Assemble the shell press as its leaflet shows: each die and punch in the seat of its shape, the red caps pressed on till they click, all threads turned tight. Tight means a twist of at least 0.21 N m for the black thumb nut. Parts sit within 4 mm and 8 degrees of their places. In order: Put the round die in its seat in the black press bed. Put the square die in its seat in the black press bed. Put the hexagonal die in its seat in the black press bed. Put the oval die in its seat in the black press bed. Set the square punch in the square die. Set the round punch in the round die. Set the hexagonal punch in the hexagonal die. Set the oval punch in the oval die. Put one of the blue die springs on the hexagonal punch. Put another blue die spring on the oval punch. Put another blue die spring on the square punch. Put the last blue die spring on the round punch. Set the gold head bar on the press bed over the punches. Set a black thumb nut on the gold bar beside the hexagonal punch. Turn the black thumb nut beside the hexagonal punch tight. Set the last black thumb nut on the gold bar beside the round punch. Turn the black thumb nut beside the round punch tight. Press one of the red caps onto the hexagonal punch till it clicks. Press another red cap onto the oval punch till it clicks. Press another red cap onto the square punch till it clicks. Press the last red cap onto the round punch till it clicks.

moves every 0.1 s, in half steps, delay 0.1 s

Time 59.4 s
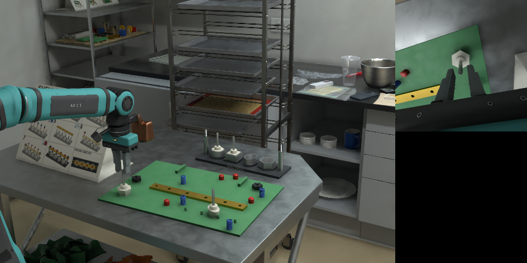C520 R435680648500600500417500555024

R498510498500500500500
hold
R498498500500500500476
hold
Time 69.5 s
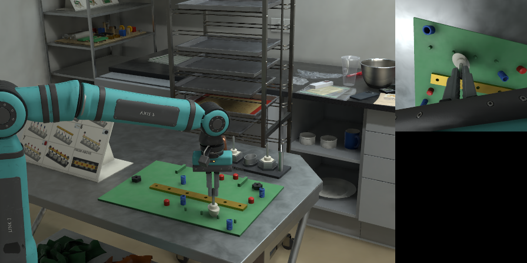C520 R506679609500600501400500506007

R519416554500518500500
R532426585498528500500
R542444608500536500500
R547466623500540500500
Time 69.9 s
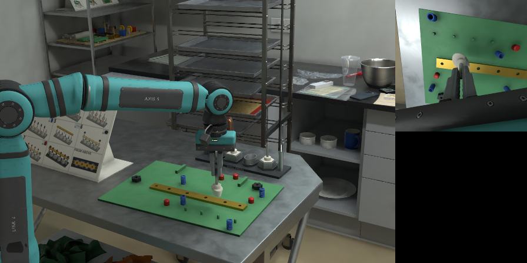C520 R511667621500600500402500521007

R548480629500542500500
R548490631500542500500
R548494631502542500500
R548498629502542500500
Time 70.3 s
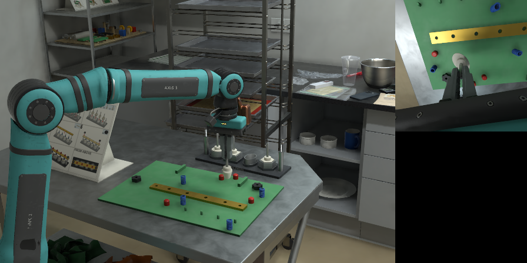C520 R519665641500600499409500542007

R548498629502542498500
R550498629500542498500
R548498629500542498500
R548500629500542500500
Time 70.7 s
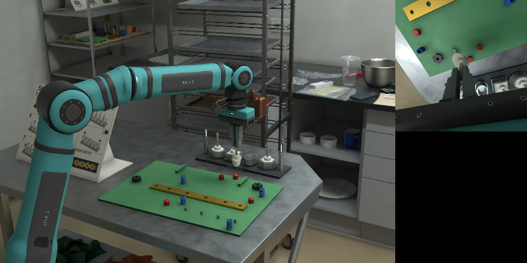C520 R529665666500600499425500566007

R548502629502542500500
R548504627502538500500
R547508619502534500500
R537514596500522500500
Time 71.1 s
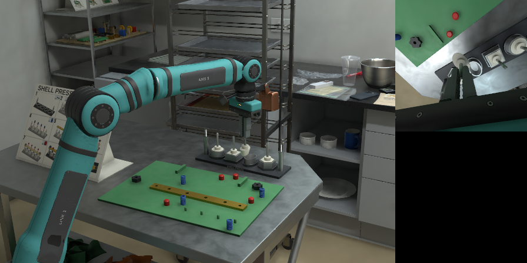C520 R538666689500600500442500582007

R526516569500512500500
R513512537
hold
hold
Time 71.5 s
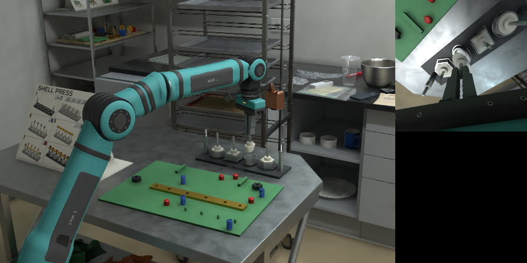C520 R541668698500600500447500585007

hold
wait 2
R500510500500502500500
R502524500500504500500
R502532500500504500500
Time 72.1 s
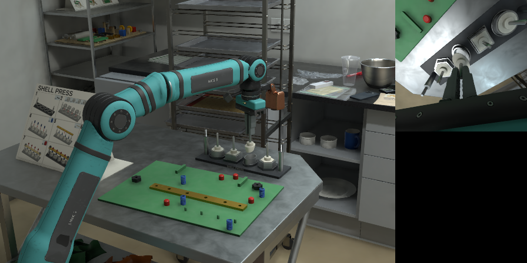C520 R541669698500600500447500585007

R502532500
R500528498
R498526498
R498524498
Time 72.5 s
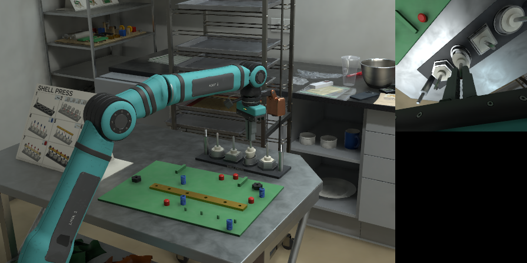C520 R542675698500600500449500586007

R498520498
R498512498
hold
hold
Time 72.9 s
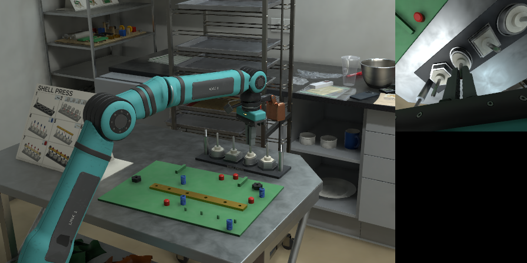C520 R542679698500600500449500586007

hold
R500498500500502500510
R500498500500502500508
hold
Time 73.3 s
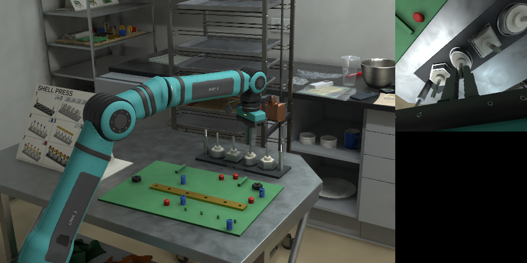C520 R542679698500600500449500586016

hold
R498486498
R498470498
R500450480500498500500
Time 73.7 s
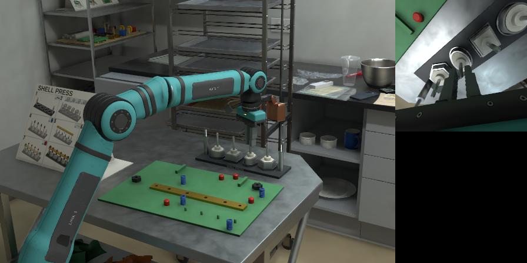C520 R542678698500600500449500586015

R501440450500496500500
R504442414500494500519
R503458386502492500500
R504476372500490500500
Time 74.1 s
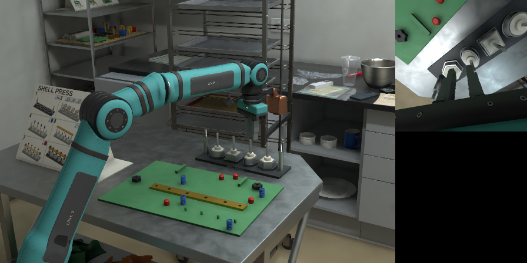C520 R543669687500600500447500585034

R505488366500488500500
R505494364500488500500
R505498364500488500500
R505504366500488498500
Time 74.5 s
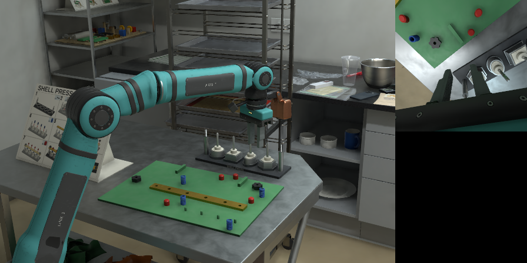C520 R544668663499600501441499581034

R504514368498488498500
R504532376498490500500
R502554390498490500500
R502568418500492500500
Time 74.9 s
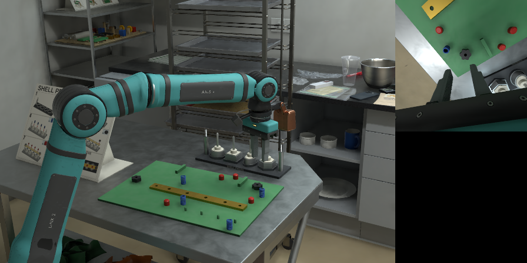C520 R544671644500600500436500577034

R501564450500494500500
R500548476
hold
R498508498
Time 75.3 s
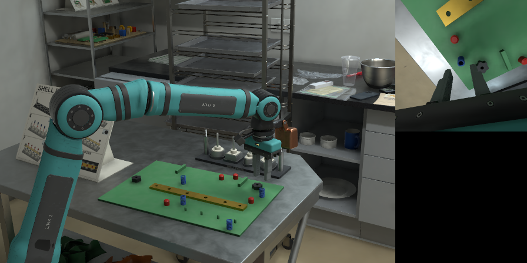C520 R545682635499600500434499575034

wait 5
R498496502
hold
hold
hold
R498512502
R498528502
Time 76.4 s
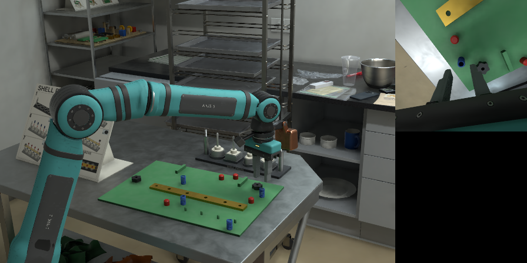C520 R545682635500600500434500575034

R498546502
R498550500
R498546500500500498500
R496534500
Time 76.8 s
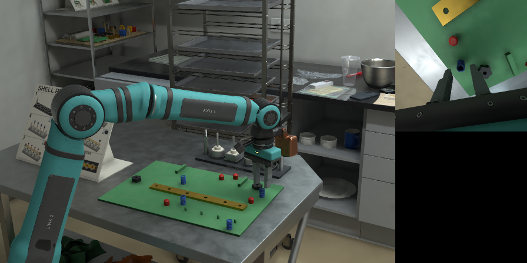C520 R545689636500600500434500575034

R498518500
hold
R498500500
R498498500500500500466
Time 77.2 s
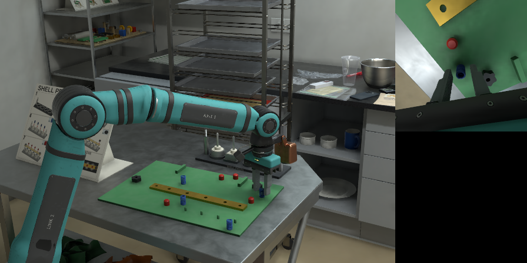C520 R545694635500600500434500575034

hold
hold
hold
hold
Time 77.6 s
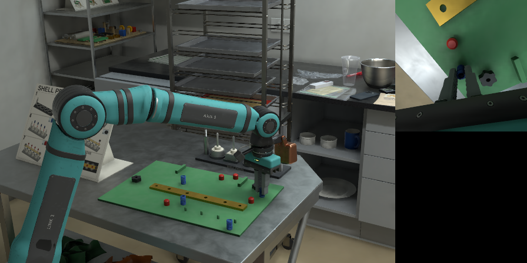C520 R545694635500600500434500575015

hold
R498480500
R498458502
R499424506
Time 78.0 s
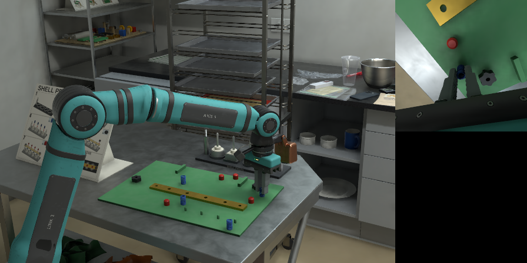C520 R545693636500600500434500575015

R499400514
R505386531
R507388551
R513404576
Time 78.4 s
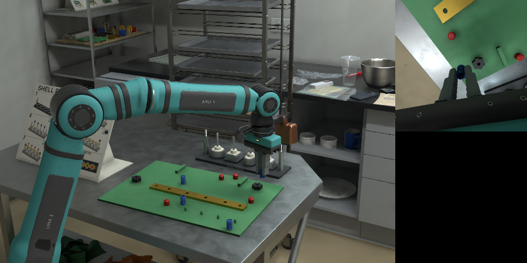C520 R546674640500600500434500575015

R517424596
R520448612
R523470623
R522486627
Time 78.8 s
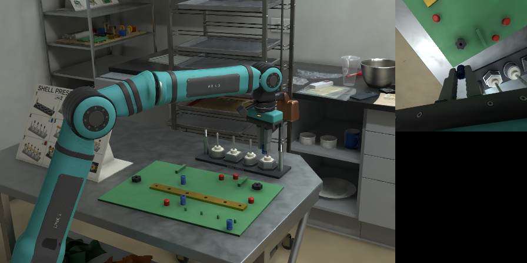C520 R549663658500600500434500575015

R524494627
R522500625
R521504618
R517508594
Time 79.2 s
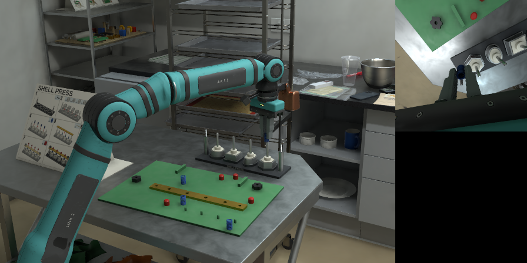C520 R553663677500600500434500575015

R512510567
R507508537
hold
hold
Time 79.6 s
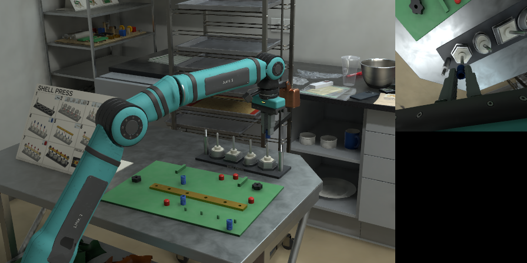C520 R556665689500600500434500575015

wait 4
R498496496
hold
hold
hold
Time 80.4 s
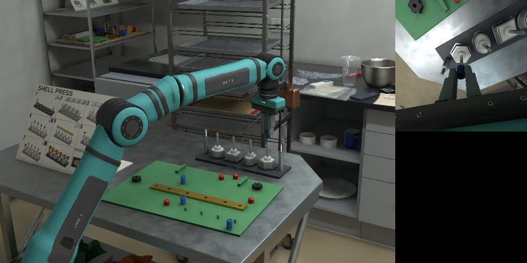C520 R556665689500600500434500575015

hold
R498512500498500502500
R498524502
R498530502
R498528500500500502500
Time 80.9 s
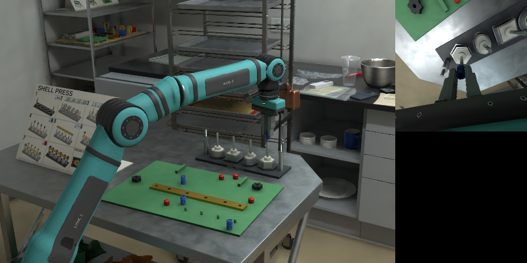C520 R556668689499600499434500575015

R498534498
R498544498
R498552500
R498554500
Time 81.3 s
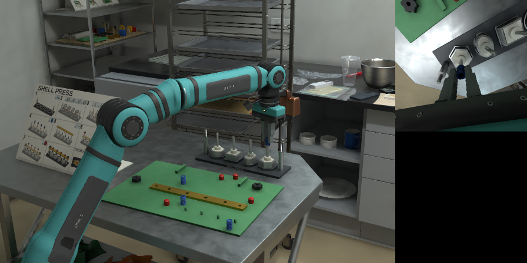C520 R556675689498600499434500575015

R498544498
R498532498
R498516498
hold
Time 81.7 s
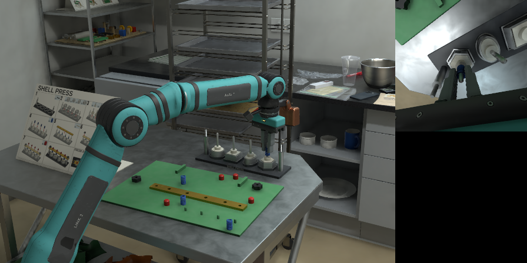C520 R556682689498600499434500575015

hold
R498500500500500500510
R498500500500500500508
hold
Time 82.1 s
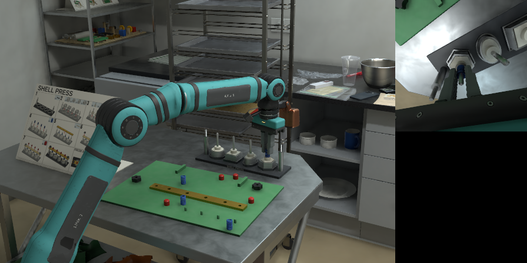C520 R556683689499600499434500575025

R500496498
R498492498
R498476498
R494458497
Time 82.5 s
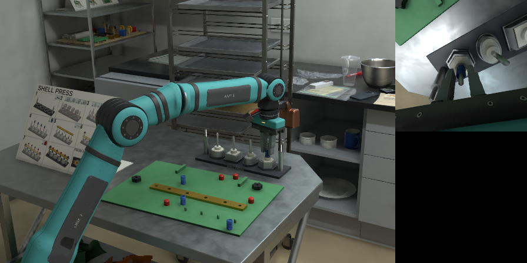C520 R556683689499600499434500575023

R475438490
R450432481
R415444468
R389466459500500500511
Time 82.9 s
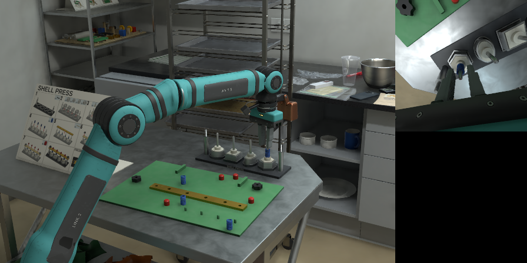C520 R551673687499600499434500575023

R376484454
R370492452
R370496452
R368498451500500498500
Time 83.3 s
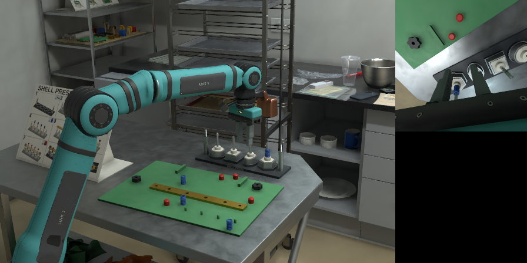C520 R530671680499600499434500575034

R368498451
R368500451
R370504452
R374514452502500500500
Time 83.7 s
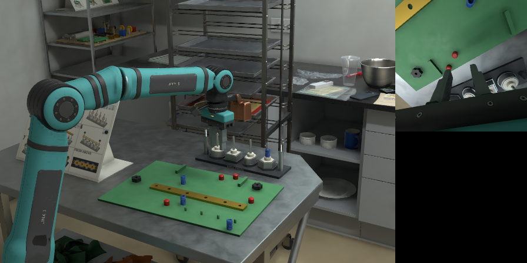C520 R507671671500600499434501575034

R378528454
R390544457
R421552468
R452550481
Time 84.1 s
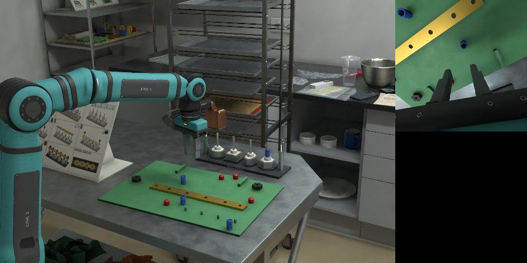C520 R486677664500600500434500575034

R479534492
hold
hold
hold
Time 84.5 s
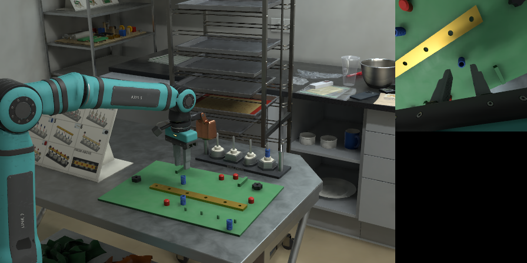C520 R482682662500600500434500575034

R502512500
R502526502
R502544502
R500550500
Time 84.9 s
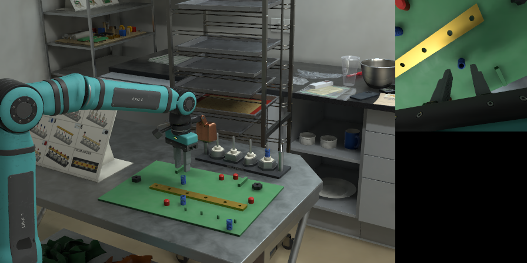C520 R483687663500600500434500575034

R500546500
R498536498
hold
R498508498
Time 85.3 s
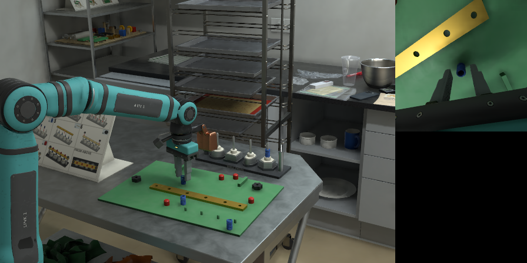C520 R483693663500600500434500575034

hold
R500498498500500500466
hold
hold
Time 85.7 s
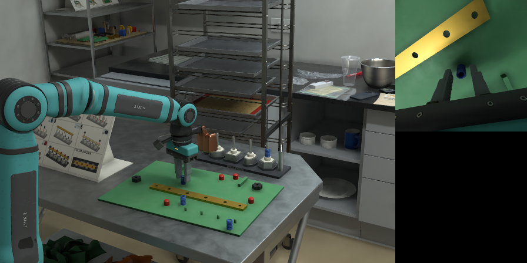C520 R483694663500600500434500575017

R498498500
hold
hold
hold
R498480498
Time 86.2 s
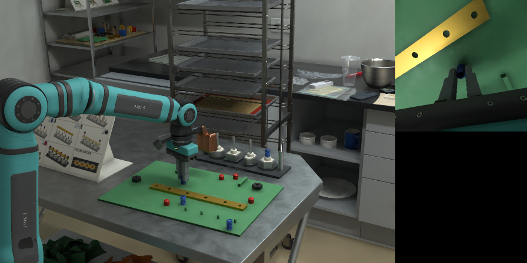C520 R483694663500600500434500575016

R500456498
R506422503
R513398507
R531386517
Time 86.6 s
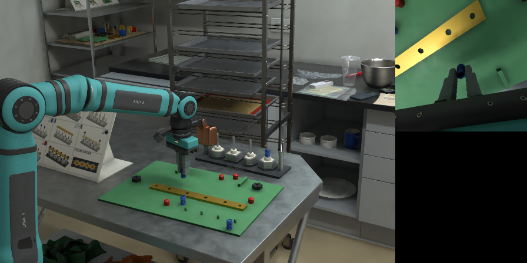C520 R484683664500600500434500575016

R550390529
R572406541
R589426553
R601448560
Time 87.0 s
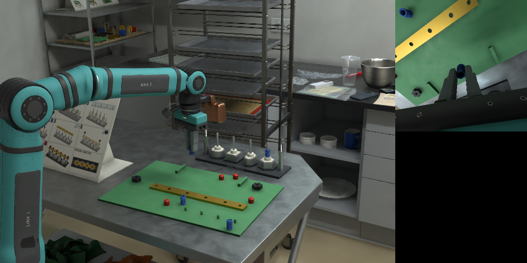C520 R495666670500600500434500575016

R608468565
R612482567
R614492567
R614498567
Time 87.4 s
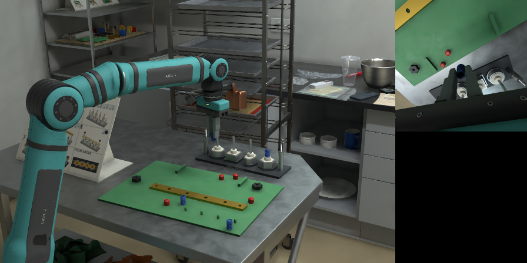C520 R514662681499600500434500575016

R612502567
R610506567
R605508562
R586512550
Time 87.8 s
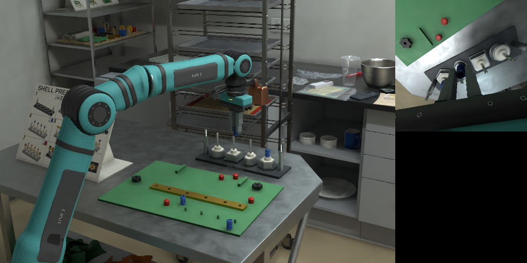C520 R531663692499600500434500575016

R561514534
R533508517
R513502507
hold
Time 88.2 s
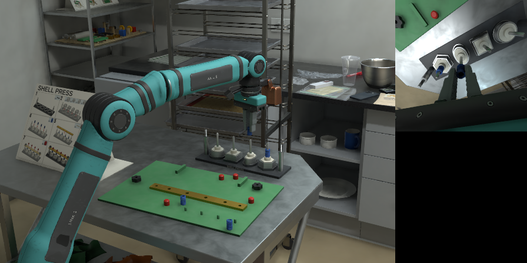C520 R541665698500600500434500575016

hold
hold
R502512498
R502524498
R502530498
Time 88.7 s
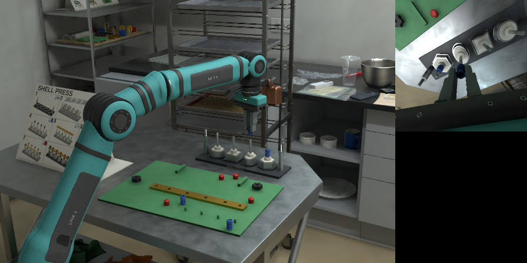C520 R542666698500600500434500575016

R500530500
R500534498
R498544498
R498552498
